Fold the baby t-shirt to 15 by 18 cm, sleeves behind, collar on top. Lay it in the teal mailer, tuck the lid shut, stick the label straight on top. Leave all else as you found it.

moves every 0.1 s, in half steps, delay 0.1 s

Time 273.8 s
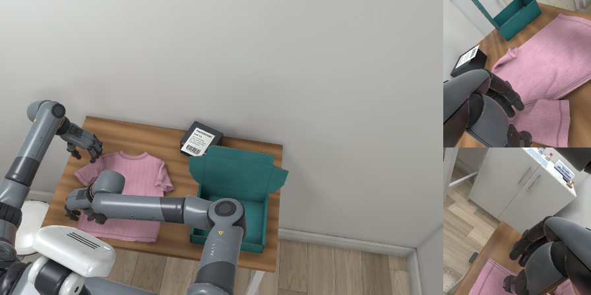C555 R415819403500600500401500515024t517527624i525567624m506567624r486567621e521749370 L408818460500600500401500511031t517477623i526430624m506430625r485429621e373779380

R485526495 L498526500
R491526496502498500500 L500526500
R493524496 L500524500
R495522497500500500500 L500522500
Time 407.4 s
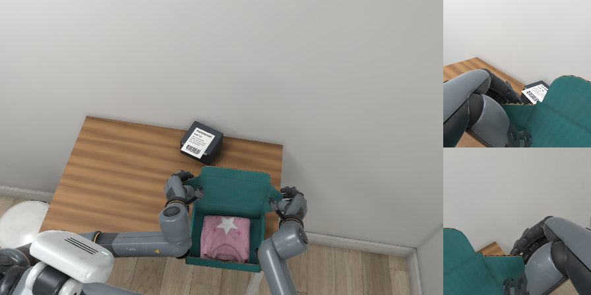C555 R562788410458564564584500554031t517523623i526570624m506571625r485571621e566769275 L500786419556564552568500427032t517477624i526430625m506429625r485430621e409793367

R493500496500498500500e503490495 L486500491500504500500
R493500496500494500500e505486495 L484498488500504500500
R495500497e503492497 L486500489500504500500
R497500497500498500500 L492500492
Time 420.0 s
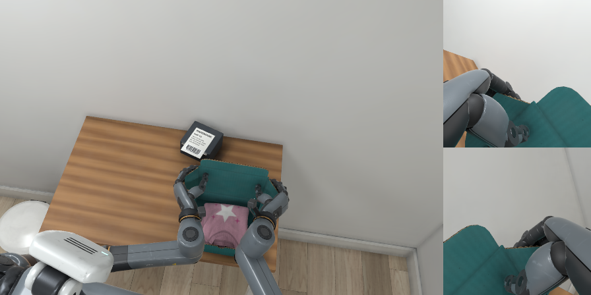C555 R553787418471544585595499532024t516527623i525566625m506570625r485574621e565775283 L504785427555512583583501445018t517469623i525433624m506434625r485429621e415797358

R522500493498494500500t500488500i501513500m500512500r499511500 L476500497495506503500t500511501i501492501m500492500r500495500
R525500489498492500500m500507500r499512500 L472500496495508503500t500515500i501490500m500487500r499492500
R525498487498492500500m500501500r499507500 L473498494495508503500i501491500
R523500487498492500500r500502500 L475498494495508503500t500507500
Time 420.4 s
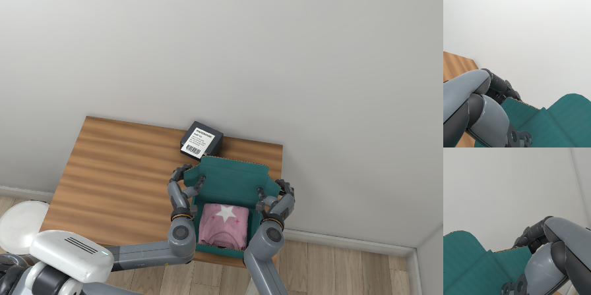C555 R557787417467545583593500537046t516517623i526578625m506580625r484585621e566771281 L500785426559517579580501441039t517480623i526425625m506425625r485423621e410799357

R521498488498492500500r500498500 L475498494493506505500i500498500
R521500488498492500500r500496500 L477498493493506505500m500499500
R518500485498492498500r500495500 L479498491495508505500
R514498485497494493500r500495500 L482498490496506509500
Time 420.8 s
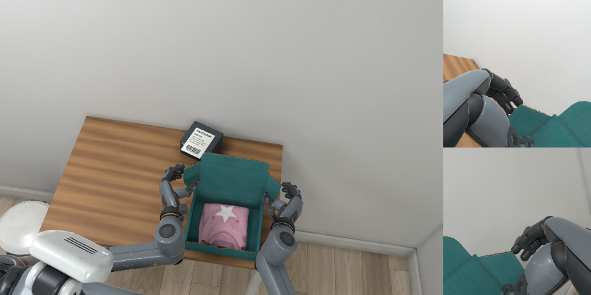C555 R562787413462546580590500543047t516515623i526578625m506579625r484583621e568764275 L494785424563523574576501435047t517485623i526422625m506422625r485422621e401801356

R512498484498496491500e507476487 L482498488495502513500
R512498484499500487500r500498500e503484484 L485498486493500521500
R511500480499502484500 L487496485493498525500
R509500477500500482500 L487496483492498527500
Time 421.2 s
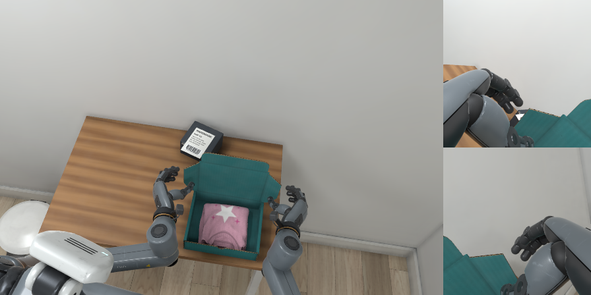C555 R565787409466551579589492544047t516515623i526578625m506579625r485579621e569761272 L490785421559536573575509435047t517485623i526422625m506422625r485422621e400802355

R507498477498500481500 L488496481492498527500e507496506
R505498479498502481500 L490496481492496527500e510494508
R504500482500502482500 L492496482492496527500
R503500484500500482500 L495496485494498527500
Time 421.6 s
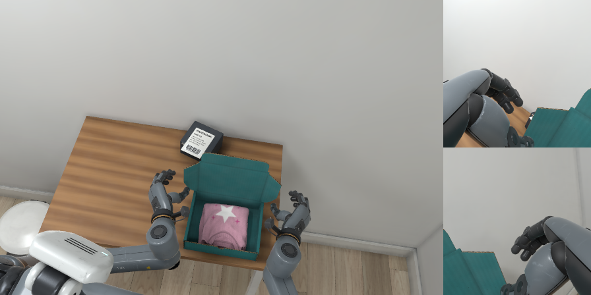C555 R566787404474556579588479544047t516515623i526578625m506579625r485579621e567761267 L487785417548551571574520436047t517485623i526422625m506422625r485422621e402801356

R501498488500498482500 L499498487494498527500
R498500491501496478500 L500498490500502529500
R497500495500492473500e497500493 L500498492506508528500
R497498495500490471500 L497500493509512526500
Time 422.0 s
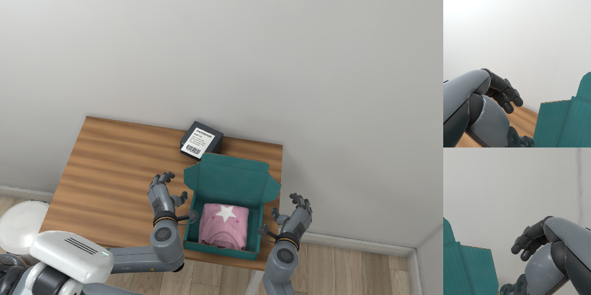C555 R566787402482560578581464547047t516515623i526578625m506579625r485579621e566761265 L487784414537560571566536435047t517485623i526422625m506422625r485422621e403799359

R497498495502488472500 L500500492507512526500
R499498496502488472500 L500500492508512528500
R499498496500488471500e495504493 L502498492508512528500
R497498495500488471500 L502500492507512526500e490502498
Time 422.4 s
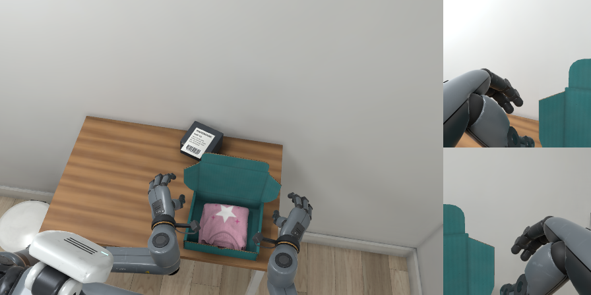C555 R566786401488563577569449552047t516515623i526578625m506579625r485579621e565763264 L487785413531562572553551432047t517485623i526422625m506422625r485422621e401798361

R497496497502490472500 L500500492507512526500e489504495
R497496497502490472500 L500500492508512528500
R497496497500488471500 L499500494508510528500
R497496497502488472500 L501502496509510526500
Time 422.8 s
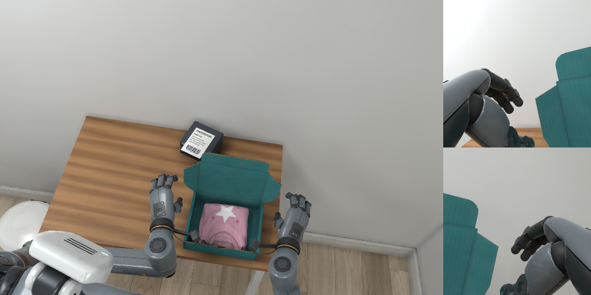C555 R566786401496564577551435557047t516515623i526578625m506579625r485579621e563765262 L486785411524564573534565432047t517485623i526422625m506422625r485422621e398798363

R497498497502488472500e485522495 L501502496509512526500
R497498497500488471500 L501500494509512526500
R497498497500488471500 L501500496509512526500
R497498497502490472500 L500502498508512528500
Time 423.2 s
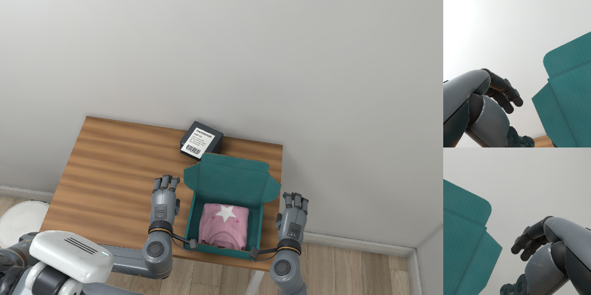C555 R565785400503564577530426560047t516515623i526578625m506579625r485579621e560769261 L486785410517563576514574435047t517485623i526422625m506422625r485422621e395795366

R498500500502490474500 L500502498506512528500e485482521
R498500500500488473500 L500502498507512526500
R497502497498484473500 L500502498507514526500
R497504497497482475500 L500502498505518526500
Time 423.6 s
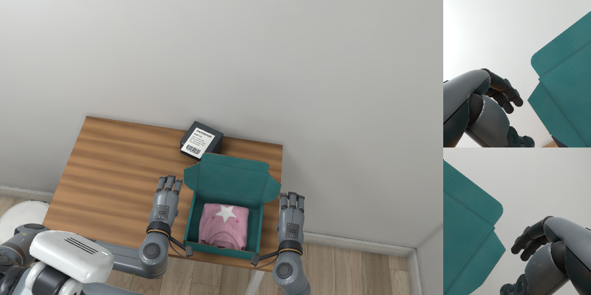C555 R565785400510562578504422562047t516515623i526578625m506579625r485579621e545788263 L487785410510561578489579440047t517485623i526422625m506422625r485422621e391791371

R497502497499480475500 L502502500503520525500
R497502497499480477500 L502502500503522523500
R496504499497480477500 L502504498501522523500
R494504499495478476500 L504504499501522523500e475474521
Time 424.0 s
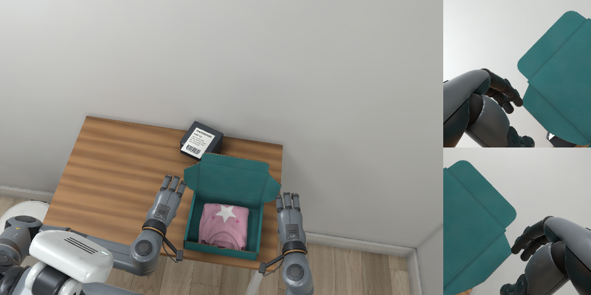C555 R564786399509561578483423562047t516515623i526578625m506579625r485579621e540794266 L487786410511561578468577445047t517485623i526422625m506422625r485422621e386788374

R494504499497478475500 L506504499503520523500
R496506499497480477500 L506504499503520525500
R494508499497480477500 L504504499503522525500
R494506499497480475500 L504504499503522523500
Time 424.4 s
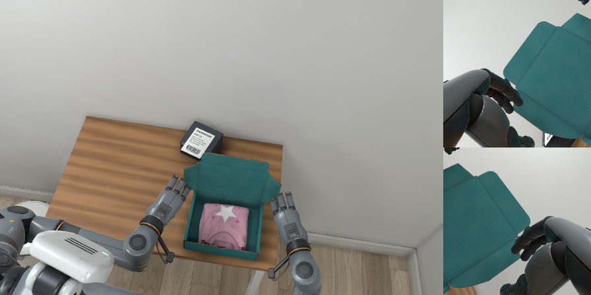C555 R563787399508562578460430559047t516515623i526578625m506579625r485579621e542794269 L488787410511562578445569453047t517485623i526422625m506422625r485422621e381782378

R494506501497480475500 L506504499503520523500
R494506501495480476500 L506504499503520523500e486466519
R494506499495478476500 L506504501501522523500
R494506499497478477500 L506504501501522525500
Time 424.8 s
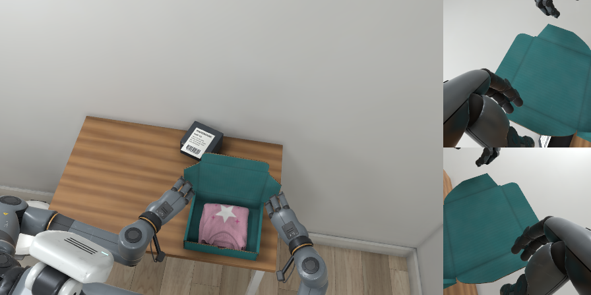C555 R561789399508562578436443551047t516515623i526578625m506579625r485579621e547791271 L490788410513562577425557467047t517485623i526422625m506422625r485422621e377774383

R494506501497480477500 L504504499503520525500
R494502501497482477500e519490514 L504502499503520523500
R496502501497482477500 L506500499504518521500
R496502501498484479500 L504502499504516519500
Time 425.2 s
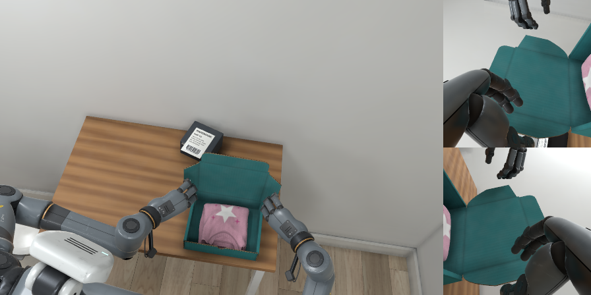C555 R560790399507562578421456543047t516515623i526578625m506579625r485579621e550789274 L491789410513562577413544479047t517485623i526422625m506422625r485422621e375769386

R495502503500486482500 L504502501504514519500
R495502503500488482500 L503502503504512519500
R495502503500488480500 L505502503504512517500e505468515
R495502503500488480500 L506502501504514517500
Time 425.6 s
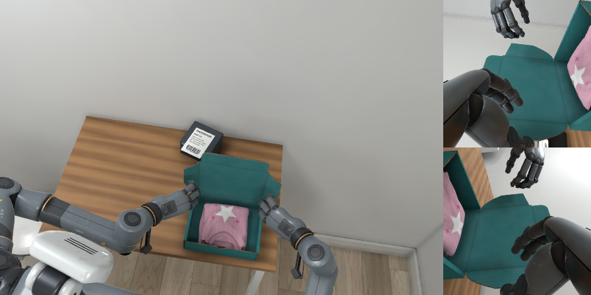C555 R559790399509561578411469534047t516515623i526578625m506579625r485579621e554787276 L492789410512561578406531490047t517485623i526422625m506422625r485422621e375763388

R497500503500486482500 L503502503506514520500
R497500505500486482500 L503500505506512520500
R497502505500488480500 L505500505504512517500
R495502505502488480500 L505502503504514517500
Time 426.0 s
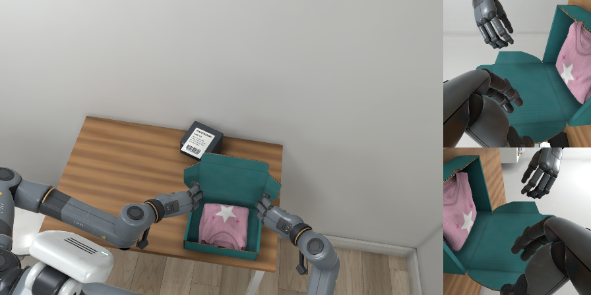C555 R558791401510560580405483525047t516515623i526578625m506579625r485579621e557784278 L493789411511559580401517500047t517485623i526422625m506422625r485422621e376756392

R494500507502488482500 L503502503504514519500
R496500507500488482500 L503500505504512519500
R497500505500488482500 L505500505504512517500
R499500504501492488500
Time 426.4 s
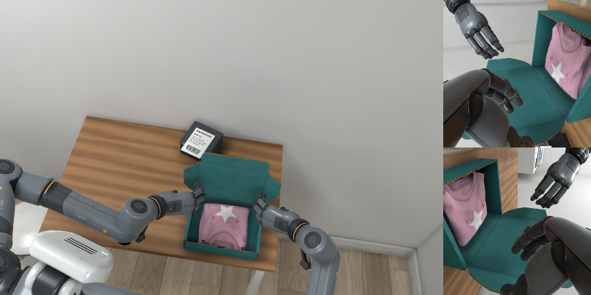C555 R558791402511557581401499514047t516515623i526578625m506579625r485579621e560781281 L494790412510557581401501512047t517485623i526422625m506422625r485422621e379749394

L500500502502502502500
hold
L500498500
Rt500502500i500497500m500496500r500497500 L500498500t500497500i500503500m500503500r500503500
R505500507500496500500t500504500i500495500m500494500r500495500 L496500509500504500500t500495500i500505500m500505500r500505500
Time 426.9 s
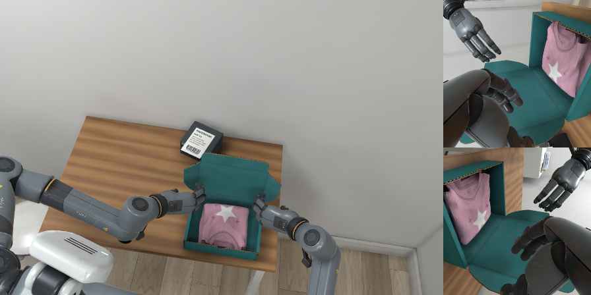C555 R558791402511557581401501513047t516515623i526578625m506579625r485579621e560780281 L494790412511557582401500513047t517485623i526422625m506422625r485422621e379748394

R509500516500492500500t500504500i500495500 L492500519500508500500t500495500m500505500r500505500
R510498521500492500500t500504500i500495500m500496500r500495500 L491500523498508500500t500496500i500504500m500504500r500504500
R510498519500492500500t501500500i500499500m500499500 L493500521498508500500t500495499i500503499
R510500519500490500500t501505499i500497499m500497499 L495500521500510500500t500499500i500502500
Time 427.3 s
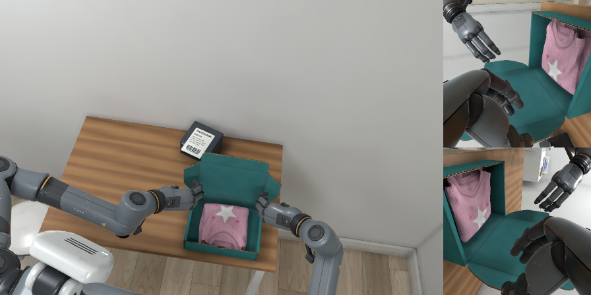C555 R559791406507557582400500508036t516520623i526572625m506572625r485573621e562780287 L493790416515558580402500518036t517479623i526427625m506427625r485427621e375746394

R508500518500490500500t500501500i500499500m500499500 L496500520500510500500t500497500i500502500m500501500
R506500518500492500500t500502500i500498500m500499500 L498500520500508500500t501492499i500505500m500503499
R504500519500492500500t500505500i500496500m500499500 L500500520500510500500t500499500i500501500m500501500
R504500521500490500500t500500501i500501500m500501500 L500502520500510500500t500503500i500498500
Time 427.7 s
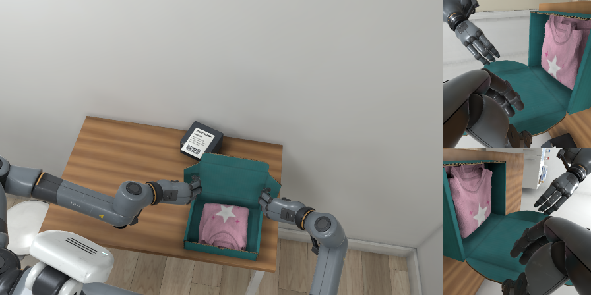C555 R561791410501557582400500500033t517522623i526571625m506571625r485572621e563779293 L493790420520558579403500525027t517474623i526431624m506429624r485428621e372744393

R504502521498490500500t500499500 L502502521500510500500m500499501
R504502519498490500500m500501500 L502502519500512500500i500498500m500499500
R502502519500488500500t500499500i500501500 L502502519500512500500
R499502514500490500500 L503500515500510498500
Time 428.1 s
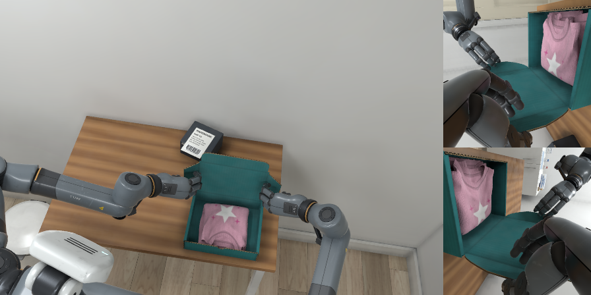C555 R562791414495558582400500493033t517522623i526572625m506572625r485572621e563778299 L493790424526557578405499532033t517478623i526428624m506429625r485428621e371743393

R497500512500492500500 L503500513500508498500
R492498510 L508500508500506500500
R486500507 L516500503
R491500502500500500500 L512500501
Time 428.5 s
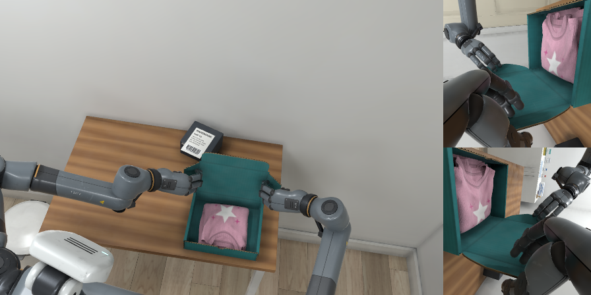C555 R560791417489557581401500487034t517522624i526572625m506572625r485572621e563777304 L495790427531557576408500538034t517478623i526428624m506428624r485428621e371742393

R496500499
Lt500499500
Lt500497500i500501500m500501500r500505500
L502500498t500495500i500502500
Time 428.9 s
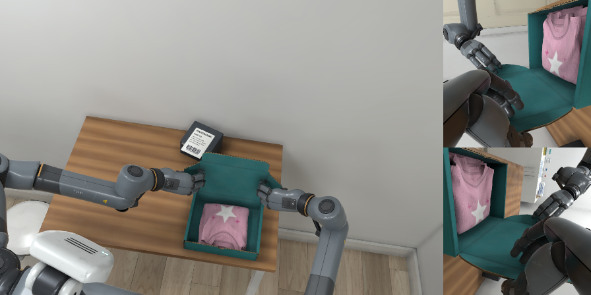C555 R559791417490557581401500487034t517521624i526572625m506572625r485572621e563777304 L496790427531557576408500538034t517479623i526428624m506428624r485429621e373742394

R491500502500502500500t500501500 L511498498500496500500e511496505
R481498502498506500500e493510494 L517498498498492502500t500495500i500502500m500501500r500503500
R484500501496512499500e496510489 L515500495496488501500m500502500r500503500
R488500497496514499500 L510500494496486501500t500498500
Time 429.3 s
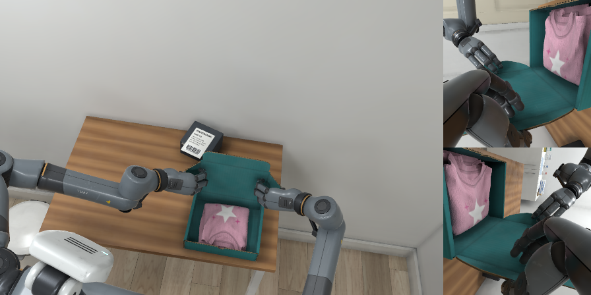C555 R557791418492558581400500490035t517520624i526572625m506572625r485572621e563778304 L498790427528558576406500534030t517476624i526430624m506430624r486433621e375741395

R489498495496516501500t500503499 L508498492496484501500m500501500
R489496495494518501500 L510498492494482501500t500499500i500499500
R489498495494520501500 L512498492493480503500t500499499
R486498497494520501500t500503500 L512498492493482503500t500501499i500498500m500497500r500495500
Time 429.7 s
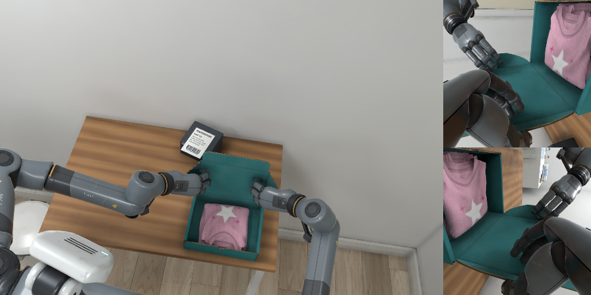C555 R555791417505562578400500506035t517521623i526572625m506572625r485571621e563779298 L500790425516562577402500520031t516478624i526430624m506431624r486435621e382742396

R484498497492518500500t500503500 L514498491492482500500r499493500
R484498497492516500500t500504500 L514496493492482500500t501499500r500495500
R484498497492514500500 L514496493492484500500r500495500
R482498498493512503500r500502501 L516498493492486500500t502496500
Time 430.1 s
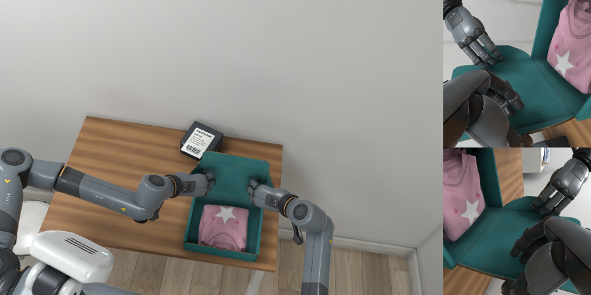C555 R552791416514567573402501519035t516520624i526572625m506572625r485571620e565777296 L502790424505567574400500507037t516482624i526429624m506428624r485429621e388743397

R484498499491510502500t501505500 L516498493492490500500t502495500
R486498499491508502500 L515498495492494500500t502494500
R490498500t501506499 L509498498496496501500t501493499r500501500
R494500501 Lt501493499
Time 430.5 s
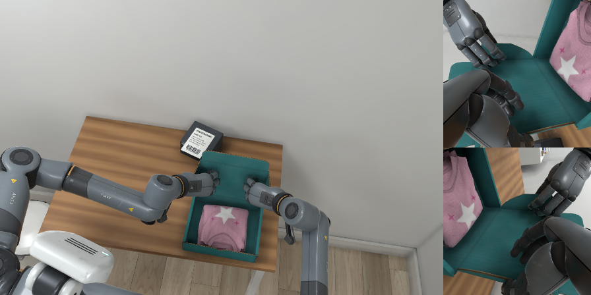C555 R550791415517571569403500525035t516520624i526572625m506572625r485571621e566775296 L505790423501571571400499501036t517481624i526429624m506428624r485427621e392742398

Rt502506499 Lt501493499
Rt502506499r500502500 Lt501493499
hold
hold
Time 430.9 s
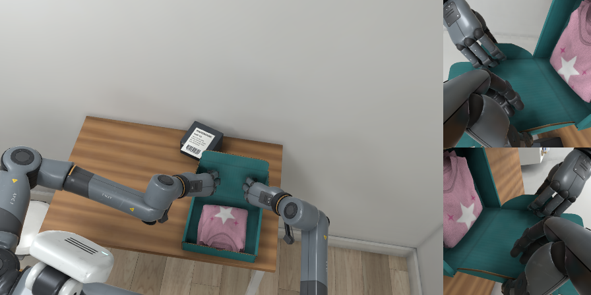C555 R550791415517571569403500524034t517521624i526572625m506572625r485572621e566775296 L505790423500571571400499501034t517479623i526429624m506428624r485428621e392742398

Rt501506499
hold
Lt500494500
R496500499498500500500t502506499r500501501 L505500497498500500500
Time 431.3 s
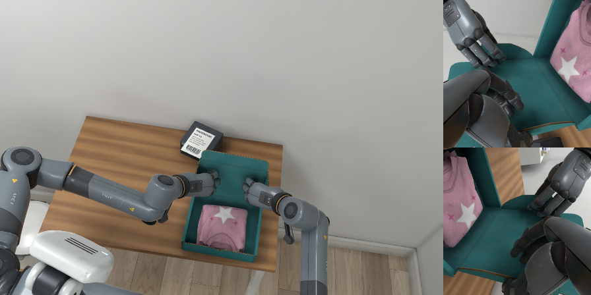C555 R550791415517571569403500524034t516522624i526572625m506572625r485572621e566775296 L505790423500571571400499501033t517478624i526429624m506428624r485428621e392742398

R490500500496502499500 L509500498496498499500
R487500501 L513498499
R487500503 L513498499e516496501
R487500503 L513500499t501496499e516496501
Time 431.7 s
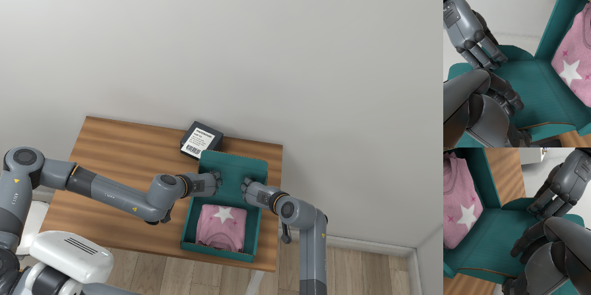C555 R548791416518572567403501525033t517522623i526572625m506572625r485572621e566774296 L507790423500572570400499500032t516477624i526429624m506428624r485428621e394742398

R487500501r500502500 L513498497e514498501
R487498501500496502500 L511498496500504500500e506496501
R487498501500494502500 L511498498500506500500
R489500502500494500500 L510500500500506500500t501495499
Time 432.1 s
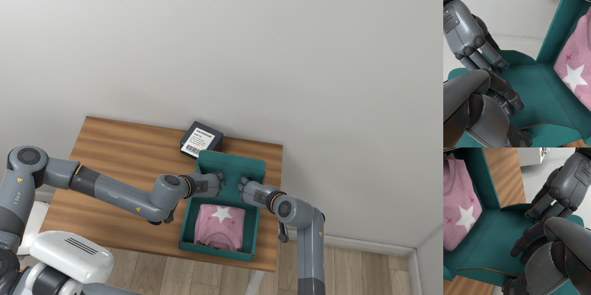C555 R545791416516572568403500523033t518522624i526572625m506572625r485573621e566775297 L509790422501572570400499502033t517478624i526429624m506428624r485428621e396741398

R491500502 L508498500500506498500
R494500501500496500500t500505499r500499500 Lt501496499
Lt500499499
Rt499501500 Lt500503500
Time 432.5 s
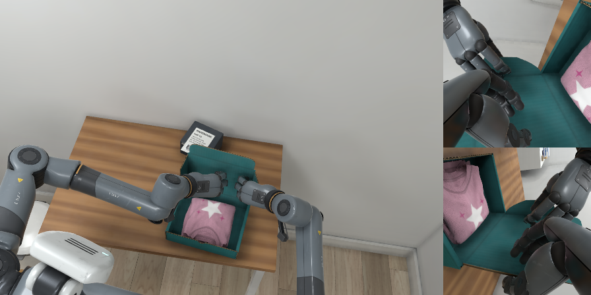C555 R544791416515572568402500521029t518526623i526572625m506572625r485573621e566775298 L510790422503572570400500505029t518474623i526429624m506428624r485428621e396741398

Rt500499500r500499500 Lt499504501
Rt499498501 L500500500
hold
Rt500498501r500499499
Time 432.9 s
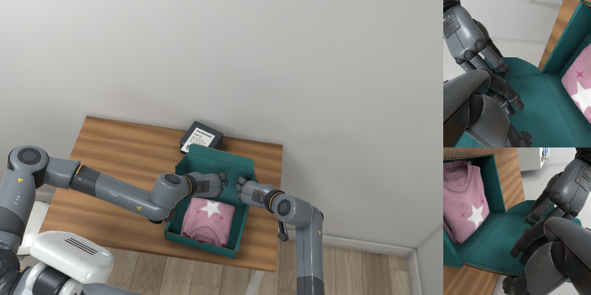C555 R544791416514572568402500521031t517524624i526572625m506572625r485572621e566775298 L510790422503572570400500505033t517478624i526429624m506428624r485428621e396741398

Rt500498500
hold
hold
R500500500r500501501
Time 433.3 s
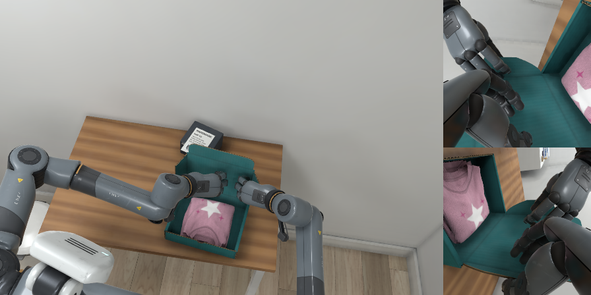C555 R544791416515572568402500521033t517522624i526572625m506572625r485571620e566775298 L510790422503572570400500505033t517478624i526429624m506428624r485428621e396741398

Rt500497500i500502500m500503500r500503501 Lt500503500i500497500m500498500r500497500
R500500492498502500500t500496500i500504500m500504500r500505501 L499498496498498500500t500504500i500495500m500496500r500496500
R497500485496502501500r500505500 L500496492497496497500
R496498481494502501500r500503500 L499492487497494495500
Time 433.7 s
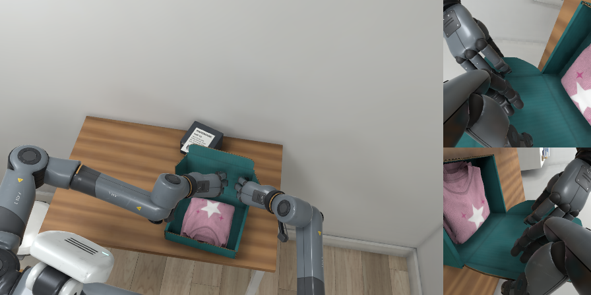C555 R544791415515572567402500522039t517519624i526574625m506575625r485575621e566775297 L510790422503572569400500504039t517481624i526425624m506425624r485425621e396741398

R498498479494504501500r500501500 L499492487497494495500
R499500477494504501500 L499492487497494497500
R499500477493502503500 L499492487497494497500
R501498478493502503500r500499500 L499490487497494495500
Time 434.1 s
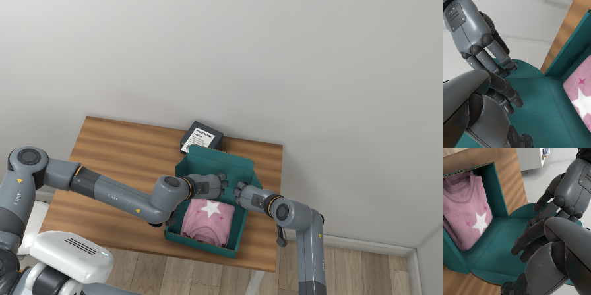C555 R544791410516576563403501524041t517518624i526576625m506576625r485577621e567773294 L510788419502574567400503499041t517482624i526424624m506424624r485424621e396742398

R501498478493504503500 L499488487497492495500
R503500478491504502500 L499486487495492495500
R505498479491504502500 L501486488495492495500
R504498480491506502500 L500486492495492495500
